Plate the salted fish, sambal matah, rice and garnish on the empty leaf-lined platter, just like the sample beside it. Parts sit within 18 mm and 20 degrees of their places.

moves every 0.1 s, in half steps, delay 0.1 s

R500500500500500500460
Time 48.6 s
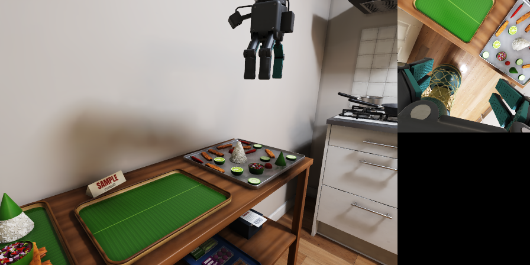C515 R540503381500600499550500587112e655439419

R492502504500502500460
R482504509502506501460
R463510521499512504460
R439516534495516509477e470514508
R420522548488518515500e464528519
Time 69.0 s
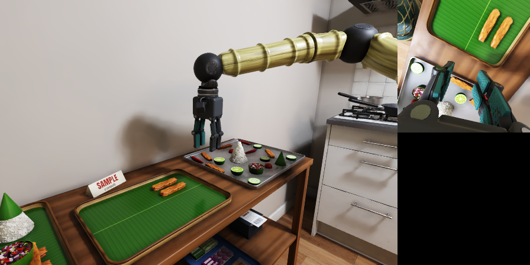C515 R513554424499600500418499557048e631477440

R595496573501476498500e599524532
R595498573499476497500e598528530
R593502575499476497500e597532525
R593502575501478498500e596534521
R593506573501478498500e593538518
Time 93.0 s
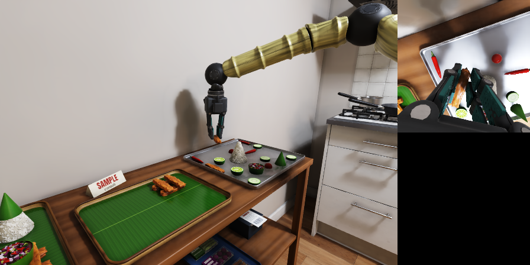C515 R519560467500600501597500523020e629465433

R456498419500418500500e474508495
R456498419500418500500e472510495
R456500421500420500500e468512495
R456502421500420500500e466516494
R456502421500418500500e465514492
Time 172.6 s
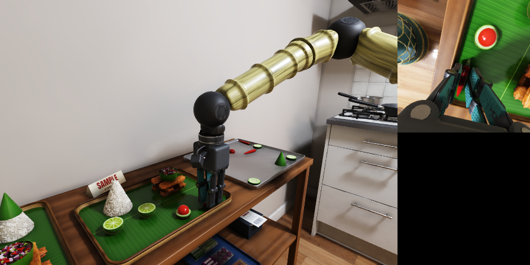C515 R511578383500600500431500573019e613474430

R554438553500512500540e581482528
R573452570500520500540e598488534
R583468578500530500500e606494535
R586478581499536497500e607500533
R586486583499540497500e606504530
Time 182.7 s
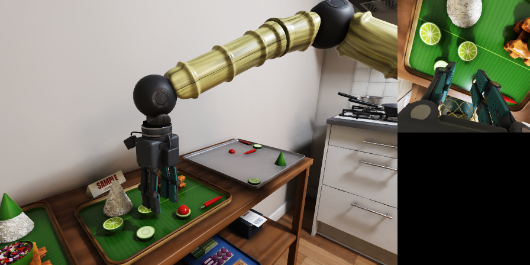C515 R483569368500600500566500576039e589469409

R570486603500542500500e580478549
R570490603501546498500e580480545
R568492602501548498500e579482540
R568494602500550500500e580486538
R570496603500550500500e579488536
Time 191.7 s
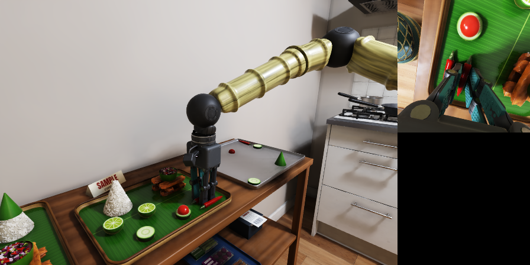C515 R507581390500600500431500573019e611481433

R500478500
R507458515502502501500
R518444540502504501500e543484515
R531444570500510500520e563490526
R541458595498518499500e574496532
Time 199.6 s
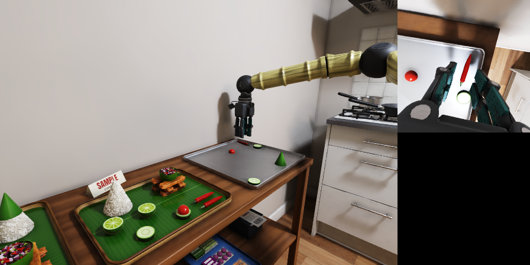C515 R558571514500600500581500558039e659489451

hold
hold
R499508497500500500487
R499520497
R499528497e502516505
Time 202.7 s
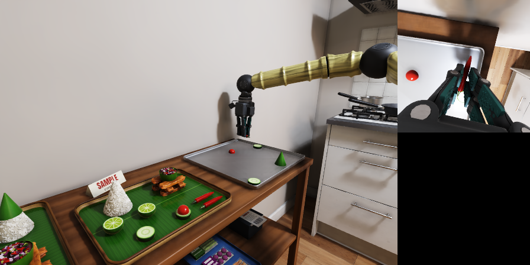C515 R558570513500600500583500556013e659489451

R462470421500524500500
R454476401500532500500e493466485
R451482392500538500500e486468485
R449488391498540499500e477464481
R447492391498542499500e469462479
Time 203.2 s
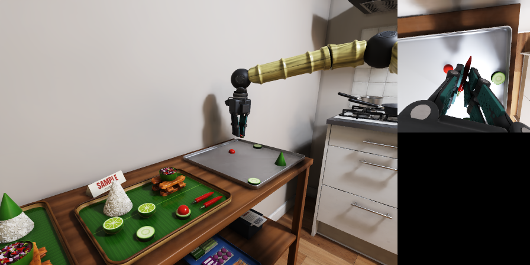C515 R547564490500600501595500532013e658481448

R446494388500542500500e466464477
R448494389499542502500e462462476
R447496391497542501500e456462474
R447500391497542501500e449462470
R447500391500542500500e446464466
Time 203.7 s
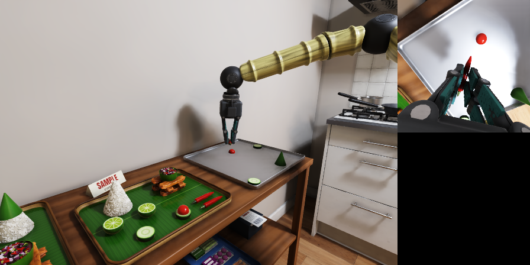C515 R532563460500600500600500493013e648470441

R448500389500542500500e443464463
R448500389499542502500e440462458
R447504391499542502500e437464455
R446506392497540501500e434468452
R447510391497540501500e431470448
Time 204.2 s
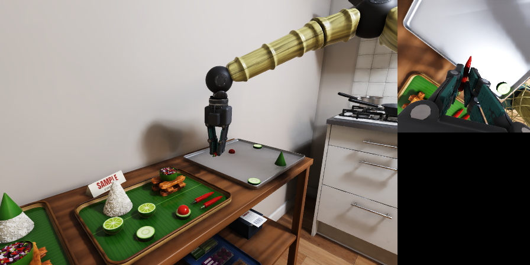C515 R518564431500600501590500456013e632460430

R448514393500540500500e430474446
R449518397500536500500e430480446
R456524408499528502500e435488450
R462530421499520502500e442496459
R470538439499512502500
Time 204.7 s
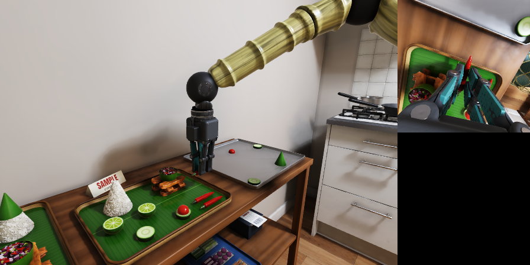C515 R505569404500600501571500430013e612453416

R480544455
R490544475
R497538490
R498528499e491516507
R500516500
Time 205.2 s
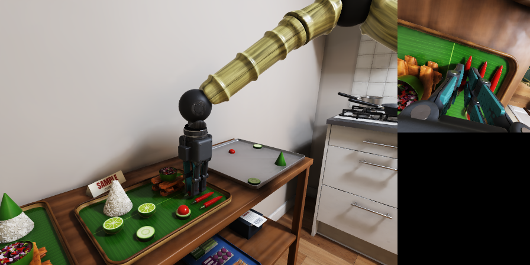C515 R501580396500600501569500427013e602455410

R500506500
R500502500500500500500
hold
hold
R500500500
hold
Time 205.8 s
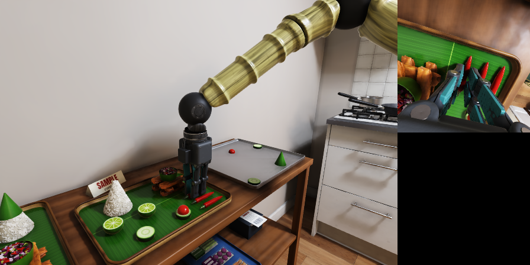C515 R501581396500600500569500427013e602457411

hold
hold
R500500500500500500506
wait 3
R500494500
R500480500
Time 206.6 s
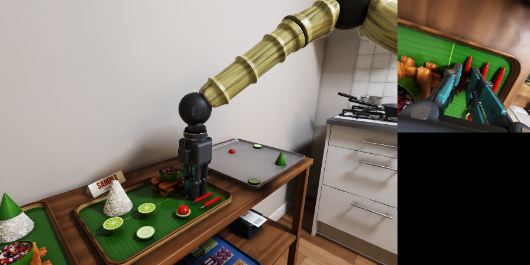C515 R501581396500600500569500427019e602457411

R507464509
R524448534e545482518
R544446562500500500540e567484534
R558458584498500499540e579490542
R565472594498500499539e579498547
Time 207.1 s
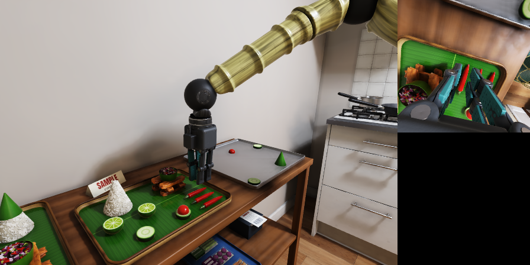C515 R506571403499600500569501427025e611453414

R567482600e581504547
R569486600501498498500e578508544
R569490600e577512541
R568494602503498499500e575514539
R568496602e572518536
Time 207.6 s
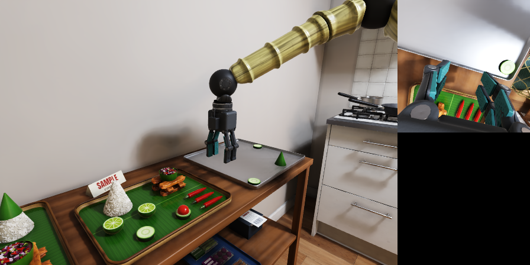C515 R524566429500600499569500428064e633454427

R569498600500498500500e570520535
R569500600e567522532
R567498600e564524529
R567500600503498499500e562528528
R569500600e559528525
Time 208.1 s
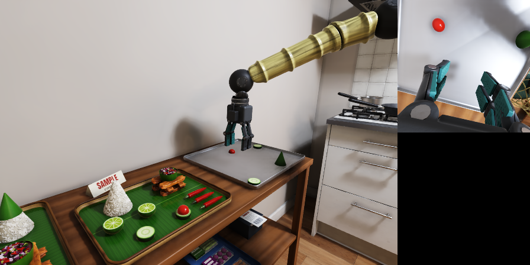C515 R543565457499600499570500429064e652460436

R568500602501498498500e556528522
R566502601e550530520
R567504600e547530518
R563504594502498501500e543528517
R554504582e535526514
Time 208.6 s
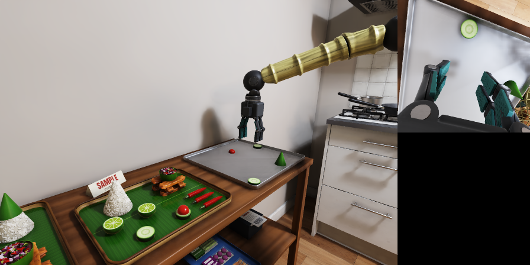C515 R561566484500600499572500430064e668469442

R542506563e521522512
R527508539
R514506520
R506502506
hold
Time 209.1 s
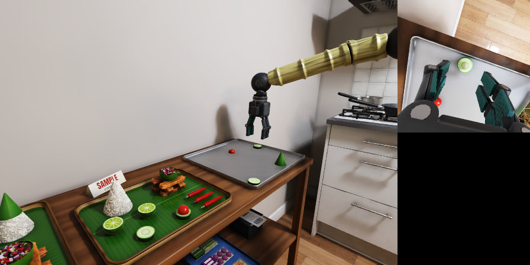C515 R571568500499600500572500431064e674474445

R498498499
hold
R499502497501498498490
R499514497
R499528497500498500500
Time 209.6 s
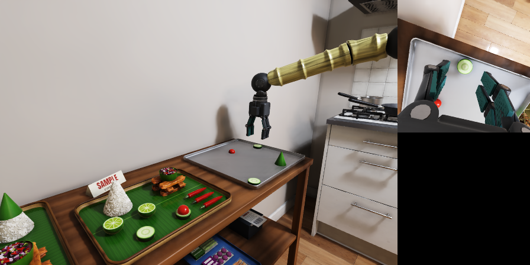C515 R572569500500600500572500431063e673474445

R501540498
R500542500e497520509
R498536499
R499528497
R501516498
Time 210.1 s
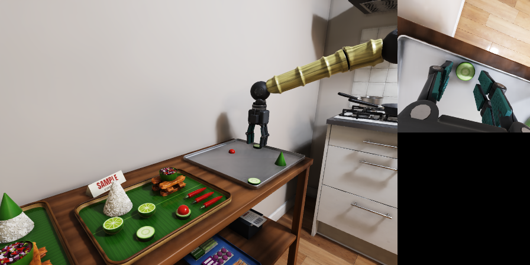C515 R572578500500600500573500432054e672478447

R501508498
hold
hold
R499498497500500500481
hold
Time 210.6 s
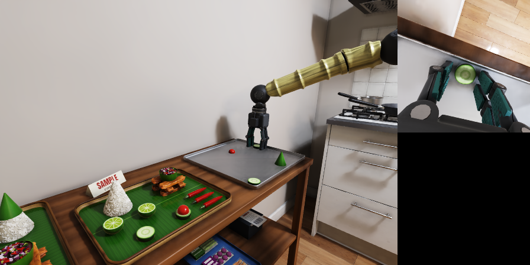C515 R572581500500600500573500432054e671478447

hold
hold
R500498500
R500492500
R501484498
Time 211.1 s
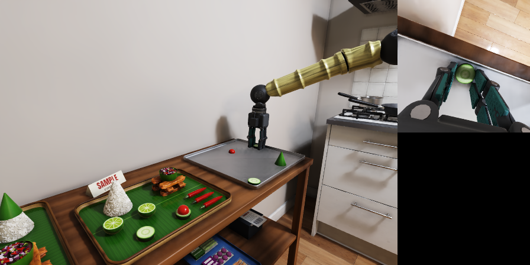C515 R572581500500600500573500432037e671478447

R501468498
R499454497e508488494
R499456497e508490494
R501470498e506492496
R500484500
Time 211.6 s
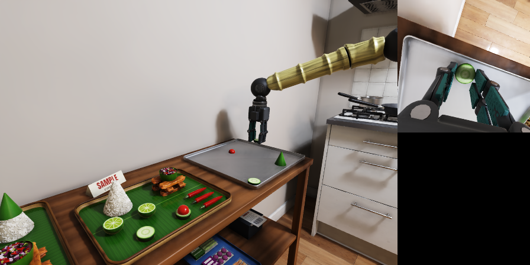C515 R572573500500600500573500432037e673476446

hold
hold
hold
hold
R493488489500494500500
R485476476500486500500
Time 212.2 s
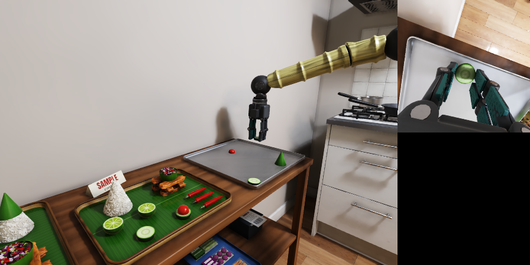C515 R572571500500600500573500432037e673475446

R469470449500474500500e494484494
R453474422501462498500e486484493
R442480406501448498500e477484492
R437486400500436500500e471486492
R434488397500428500500e467488493
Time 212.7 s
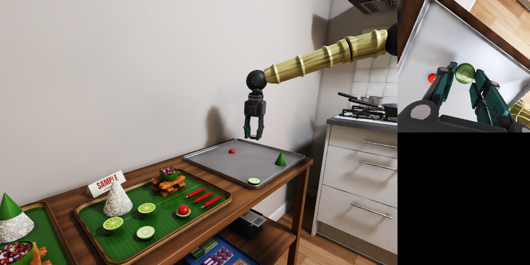C515 R562565485501600500590500456037e670471444

R435490395498426499500e460492494
R433492394498424499500e456494493
R435496395500424500500e456494493
R435496395500424500500e449496493
R435496395498424499500e444496491
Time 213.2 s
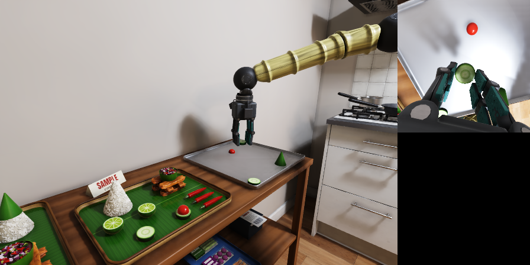C515 R544563457501600501597499523037e658468442

R435498395498424499500e438498489
R435500395497424501500e436500488
R434500397497424501500e433502485
R434500397500424500500e429504484
R432502396500424500500e426506481
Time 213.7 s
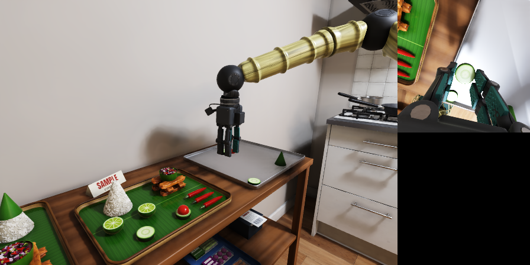C515 R527563429501600500558499581037e641467438

R433502394497424501500e425508478
R435504395498426499500e423512477
R436506397500426500500e420514474
R434510397500424500500e419516470
R434512397499426502500e418520467
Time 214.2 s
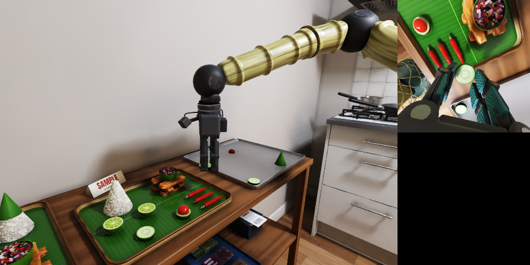C515 R509564401501600501492500600037e620470432

R436514399499432502500e419520465
R439518402500440500500e420522462
R444524411498454499500e425522459
R451530422498468499500e435522462
R462534440499482502500e447522469
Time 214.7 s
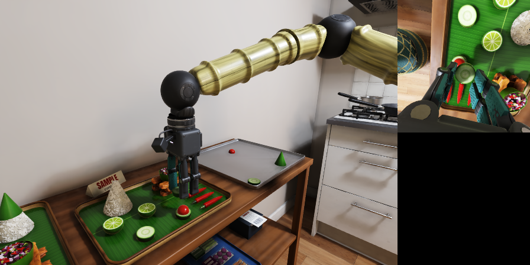C515 R492568375501600500438500578037e597475421

R471540456499492502500e459522477
R485540476e474520489
R495538490e484516497
R500530500e493514502
R500518500
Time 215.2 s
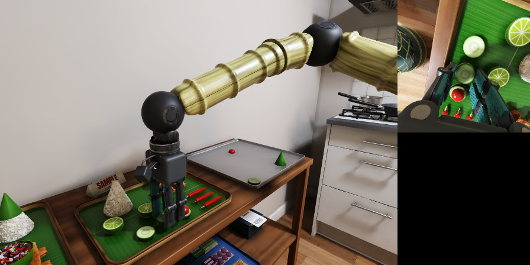C515 R486579364501600500431501572037e587481416

R500508500
hold
hold
R500500500500500500509
hold
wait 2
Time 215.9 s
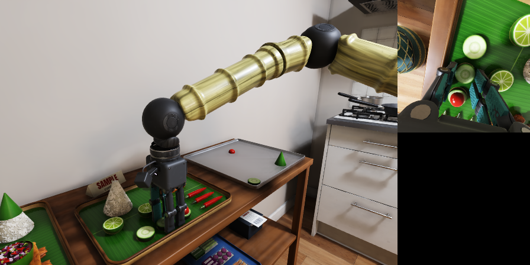C515 R486581364500600500431500572037e587482416

hold
R501500498
R501492498
R500478500
R510460508
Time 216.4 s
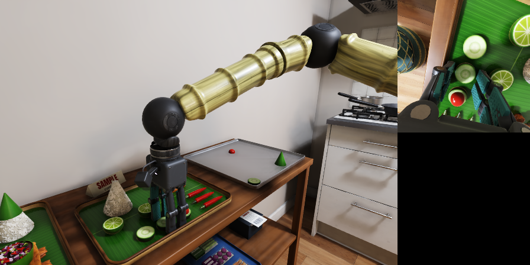C515 R486580364500600500431500572046e587481416

R528442523e541472521
R553440542502500501518e565470538
R575454558e584474550
R586472568e595482556
R591484572e599490558
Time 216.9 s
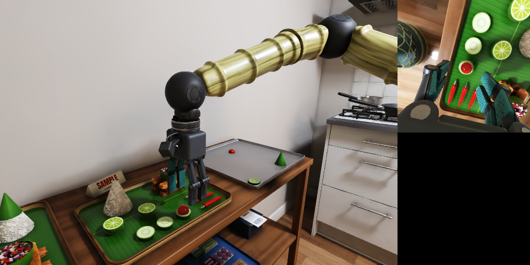C515 R498567374499600501431499572064e600475423

R593492573e601498556
R593494573e602504554
R593498575e603510551
R593502575e605512545
R591504572e606518541
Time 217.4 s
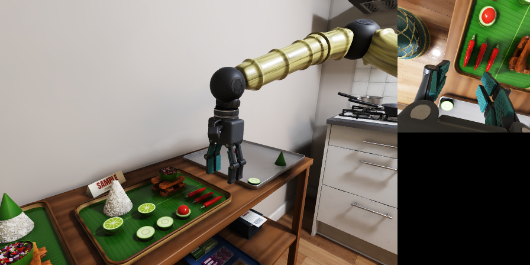C515 R523565394499600500431499572064e628474438

R591504572499498497500e605524539
R583506565e597524532
R569510556e583524524
R549510541
R532510524
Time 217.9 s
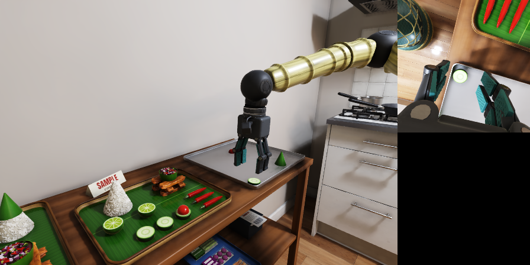C515 R545567411500600500430500572064e655480447

R517508512
hold
R500502500
hold
hold
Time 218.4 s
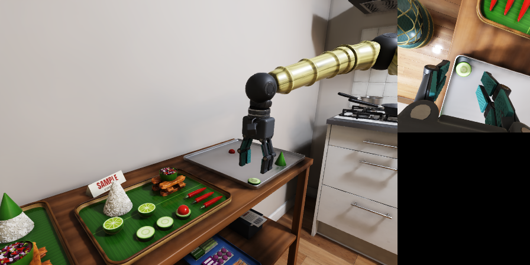C515 R548568413500600500430500572064e660482448

hold
hold
R500500500
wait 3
R493508502500502500460
R489518507500502500460
R490530505500502500460
R495536502500500500478
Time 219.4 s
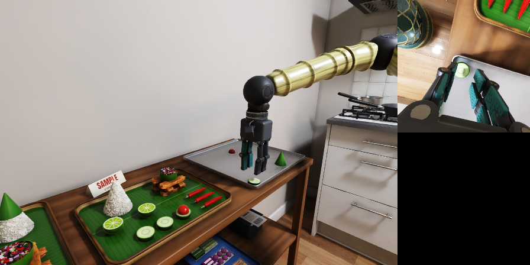C515 R546571414500600500431500572023e658483448

R498532499e494516506
R500524500
R500518500
R501510498
hold
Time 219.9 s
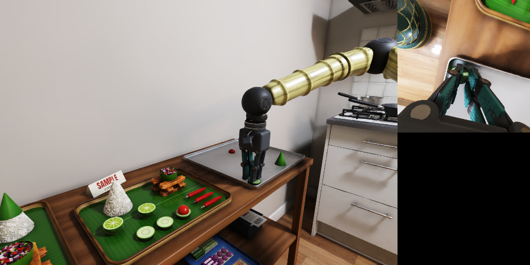C515 R546579415501600500431500572014e656486449

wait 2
R498500499
R498502499
R500504500
R500506500
R500498500
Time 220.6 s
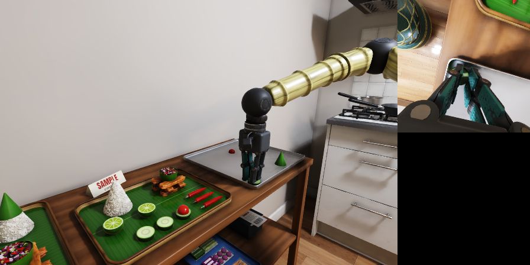C515 R546579415500600500431500572014e656486449

hold
hold
R501500498
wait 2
R501502498
hold
R497502501
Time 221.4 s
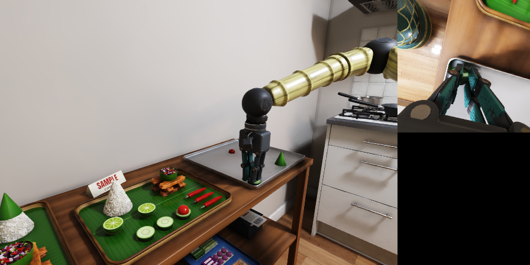C515 R546579415500600500431500572014e656486449

R492502506
R485502512
R483502517502502501500
R486504516
R490502511
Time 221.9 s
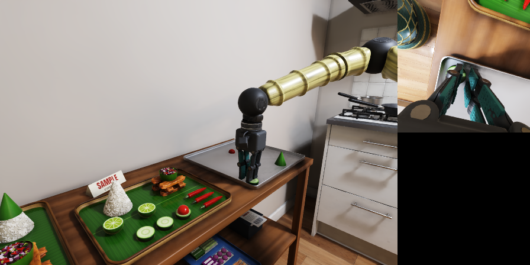C515 R543579417500600500431500573014e654485449

hold
hold
R501494498
R501482498500500500540
R501468496500500500540
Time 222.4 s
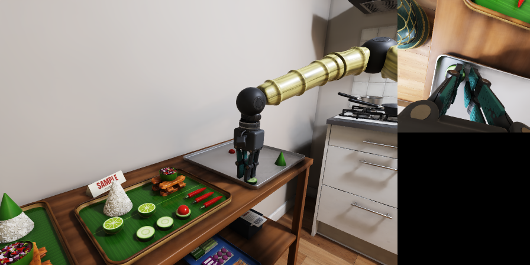C515 R543578418500600500432500573014e654485449

R504462495500500500540e513492498
R507472492500500500524e513498500
R510488491
hold
R501500496
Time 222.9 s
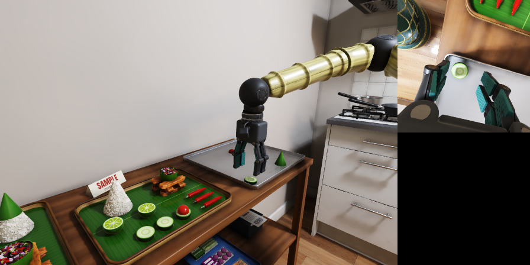C515 R544572417500600500432500573064e656483448

hold
hold
R510502501500500500485
R518508504
R514522503
R504532499500498500500
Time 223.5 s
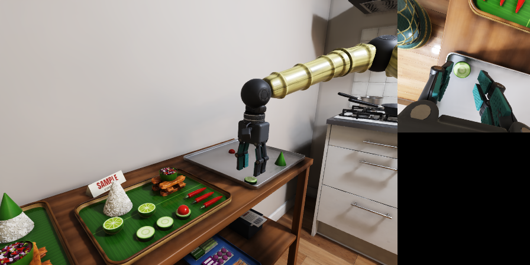C515 R546573417500600500432500573049e658484449

R501534498
R500528500
R500518500
R498510499
hold
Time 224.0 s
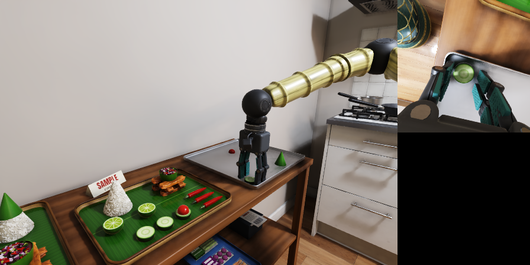C515 R547581417500600500431500572049e657486450

R501500498
R501498498500500500486
hold
hold
R500500500
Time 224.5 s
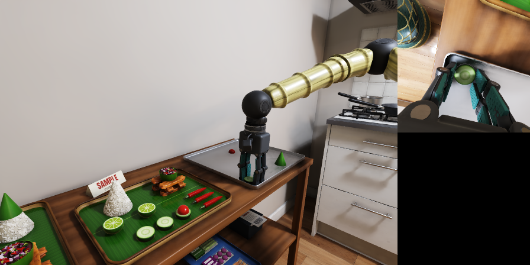C515 R547581417500600500431500572038e657486450

R500498500
R500492500e503506503
R501482498
R501468498
R501456498
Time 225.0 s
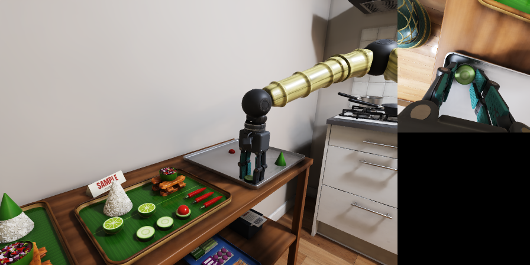C515 R547579417500600500431500572037e658486450

R499460497
R501472498
R500486500
hold
hold
